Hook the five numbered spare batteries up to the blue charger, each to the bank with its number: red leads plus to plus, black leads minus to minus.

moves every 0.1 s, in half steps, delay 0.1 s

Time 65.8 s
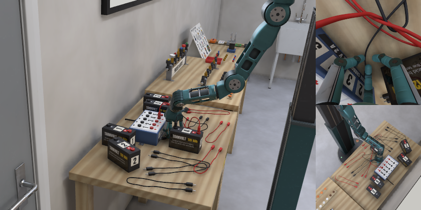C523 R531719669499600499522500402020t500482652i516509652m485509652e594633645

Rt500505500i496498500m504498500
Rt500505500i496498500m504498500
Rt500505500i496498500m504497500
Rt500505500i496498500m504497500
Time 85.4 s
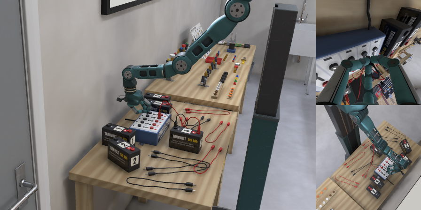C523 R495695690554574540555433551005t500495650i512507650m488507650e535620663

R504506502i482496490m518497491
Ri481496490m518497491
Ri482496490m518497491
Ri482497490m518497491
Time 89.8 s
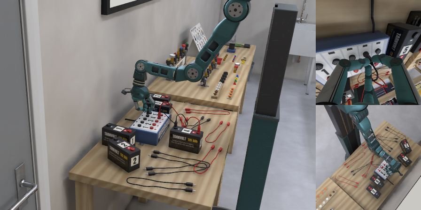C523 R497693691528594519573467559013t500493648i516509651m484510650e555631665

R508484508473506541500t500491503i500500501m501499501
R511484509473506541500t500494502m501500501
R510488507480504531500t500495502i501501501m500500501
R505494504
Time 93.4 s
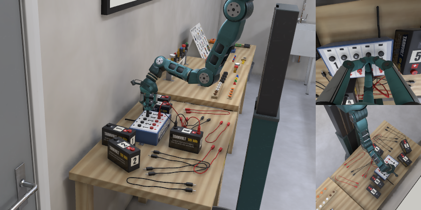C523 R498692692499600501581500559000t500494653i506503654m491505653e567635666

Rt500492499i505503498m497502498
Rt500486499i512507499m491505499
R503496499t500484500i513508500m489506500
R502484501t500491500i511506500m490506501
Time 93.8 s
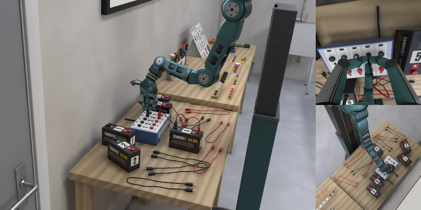C523 R497692692499600501581500559013t500485652i512507652m487507652e567636665

R500466500i505503500m492504500
R500448500i501501500m495503500
R500430500
R501420503502502501500m499500500
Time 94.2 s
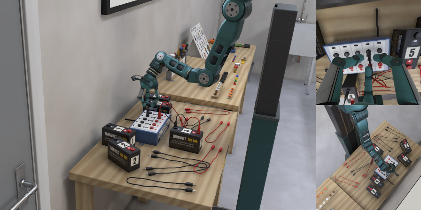C523 R498682692499600501581500559029t500478652i519511652m478513652e567635666

R506430516512514507500m502499500
R515446531525526518500m504498500
R531458549533536523500
R546464564540540524500
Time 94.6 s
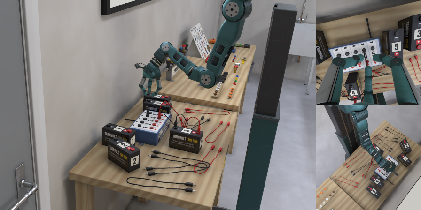C523 R500669698490598517589501546027t500478652i519511652m481511652e573637662

R564480574540536518500
R576500575542528508500
R583524565542528499500
R587542551538530493500
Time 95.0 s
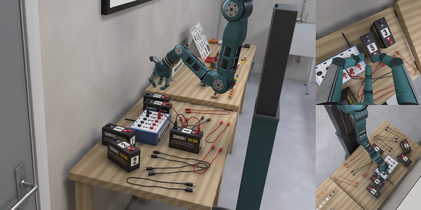C523 R515668713490588547597498524026t500478652i519511652m482511652e587639652

R593554532531530489500
R596560516523528488500
R595566502515520485500
R591570496511514481500
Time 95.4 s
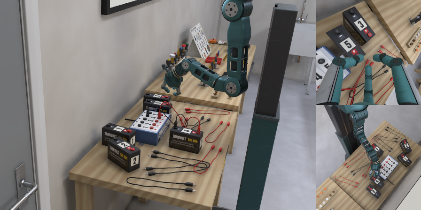C523 R535679718507579561599488504026t500478652i519511652m482511652e600637642

R580580491506504476500
R564592489502496475500
R533602488500486476500
R502604490498478480500
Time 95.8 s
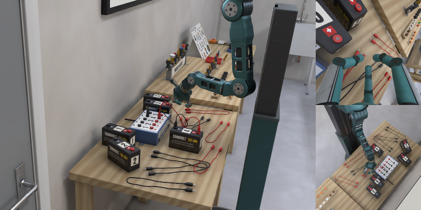C523 R549698716519575564596471505026t500478652i519511652m482511652e604636638

R482582496499480488500
R477552499499486497500
R483524499498492499500
hold
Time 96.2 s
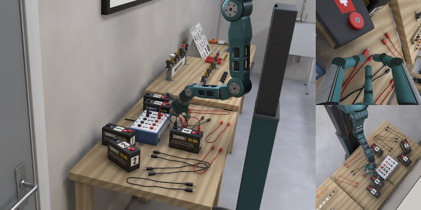C523 R545710716516574565593466515026t500479652i519511652m482511652e600637642

hold
R499502497500488500500
R498504499500476500500
R501504498500470500500t500498501
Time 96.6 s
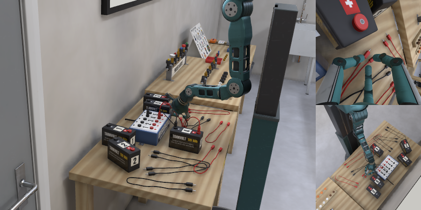C523 R545710717512575566592467521025t500480652i519511652m482511652e600637642

R500504496501470498500
R499500497501470498500
R500500500500470500500
R499502502500470500500
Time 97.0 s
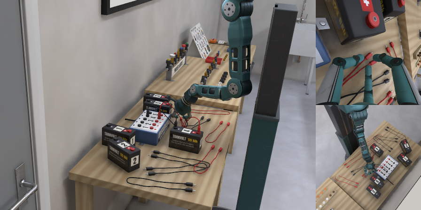C523 R544711716498575566585467540027t500478653i519511652m482511652e599637638

R498504505502472501500t500501499
R496508514502480501500
R496516520
R496528520
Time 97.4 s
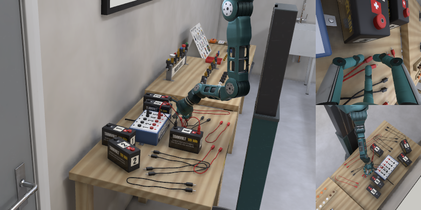C523 R543713718487574566578467553026t500479652i519511652m482511652e596637638

R496536518
R499532513
R499522506t500500501m497502502
Rt500499501
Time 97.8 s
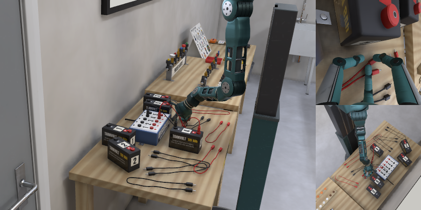C523 R543717721487574566578466553023t500481651i519511652m485509650e593638642

Rt500497502m496502503
Rm495503503
Rt500496502
Rm494504504
Rt500501501i496498500m499500502
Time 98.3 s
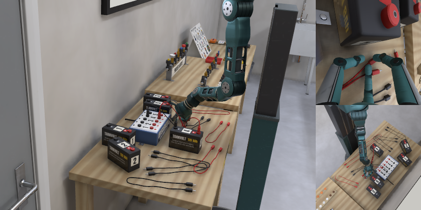C523 R543717721486574566578467553022t500481652i519511652m485509651e593638642

Rt500503501m501499502
Ri496498500m502499501
R500510500t500503501i496498500m502499501
Rt500503501i496498500m502499502
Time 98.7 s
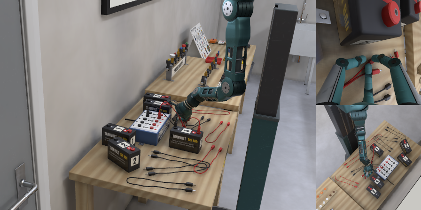C523 R543718721487574566578467553013t500486652i515509652m488507651e593638642

Rt500503501i496498500m501499502
Rt500504501i495497500m501499502
Rt500504500m502499501
Rt500505500i494497499m503499501
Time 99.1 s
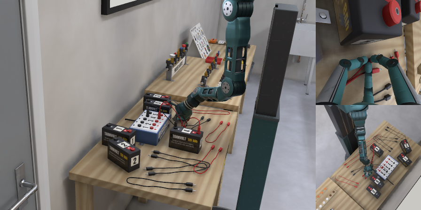C523 R543718721487574566578466553007t500490653i513507653m491505652e593638642

Rt500505500i493496499m503498501
R498504499t500505500i497498499
R497498501t500506499m504498500
R497490501t500507499i499499498m505497500
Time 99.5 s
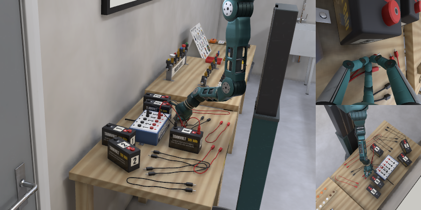C523 R543718721487574566578466553002t500493654i511506654m493504653e593638642

R499478502
R500472500t500506498m507496499
R501476498t500508496i494497498m507496496
R501484498t500512493i488493494m513493491
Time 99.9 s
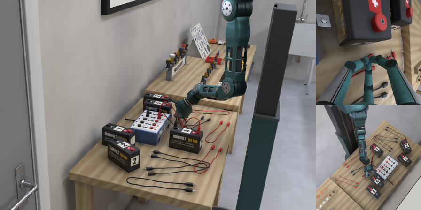C523 R543713721487574566578467553000t500494655i510506653m493504655e594638640

R500492500t500517490i483490490m519489486
Rt500504497i497498499m506497497
Rt500503497m505497497
Rt500502497i499499499m504498497
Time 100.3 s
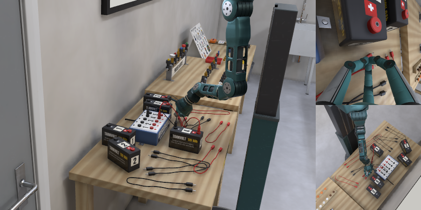C523 R543712721487574566578467553000t500493654i508504652m493504654e595638640

Ri498499499m505497497
Rt500505497i496498498m506496496
Rt500504497m505497496
Rt500498498i501501499m499501498
Rt500489499i508505500m491505499
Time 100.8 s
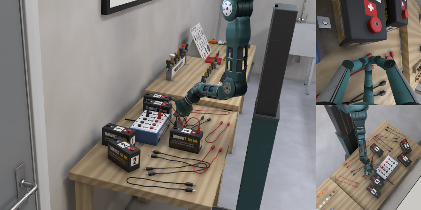C523 R543712721487574566578467553000t500493653i507504652m493504653e595638640

Rt500485500i511506501m487507500
hold
Rt500494500
Rm498501500
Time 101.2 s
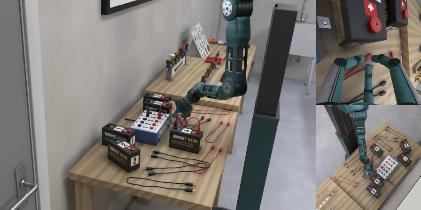C523 R543712721487574566578467553022t500479653i516509652m483510652e595638640

hold
hold
Rt500501500
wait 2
R510484511508494491500
R521466522520486480500
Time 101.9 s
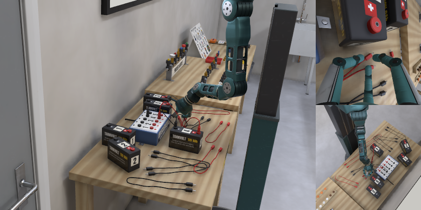C523 R543712721487574566578466553026t500479652i518510653m481511653e595637639

R529448533533478469500
R533438539541472461500
R529432539543468456500
R523432536540468454500
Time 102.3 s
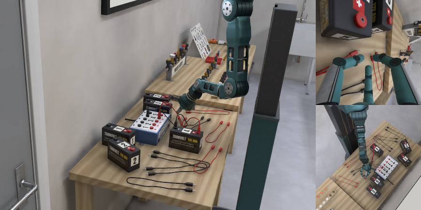C523 R548702727490562578561442554026t500479652i518511653m481511653e596637637

R516436533538468453500
R511440531537466451500
R502446525535466450500
R495450522531468448500
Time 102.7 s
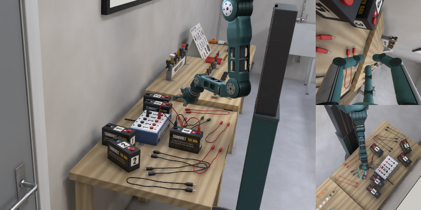C523 R552688735487542590524413544026t500479652i518511653m481511653e598636635

R490458518530468447500
R486466516528466447500
R485478509524466445500
R486488503520468443500
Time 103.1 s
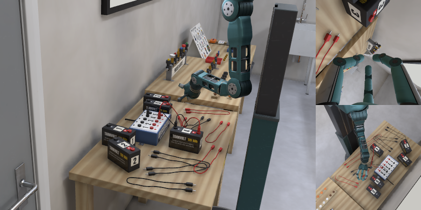C523 R550679739477529593481405525026t500479652i518511653m481511653e599637637

R489502495517470442500
R493512490513470440500
R499522482511470439500
R503528477509468440500
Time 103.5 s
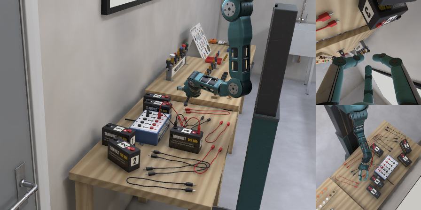C523 R547679738467530589436424502026t500479652i518511653m481511653e600637639

R507534475505468439500
R509534475502468440500
R509536474502466440500
R509536474501464442500
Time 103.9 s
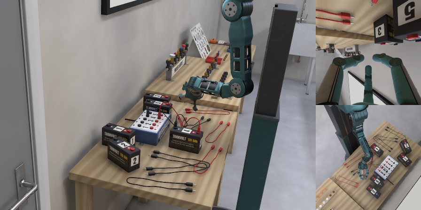C523 R548685733463541583413453484026t500479652i518511653m481511653e602636639

R509536475500464441500
R508534477500466441500
R507532479500466441500
R506532481497464442500
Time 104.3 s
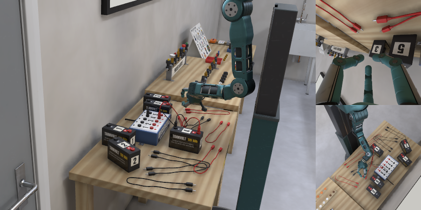C523 R550694727464559573409497458026t500479652i518511653m481511653e604636640

R505530485497464442500
R502526486500464441500
R501524487500464441500
R498522490501464444500
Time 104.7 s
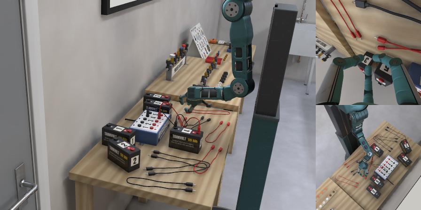C523 R551699724473572564426527439026t500479652i518511653m481511653e604636641

R495520491501464444500
R495520491501462442500
R496522489503462443500
R497524488504462447500
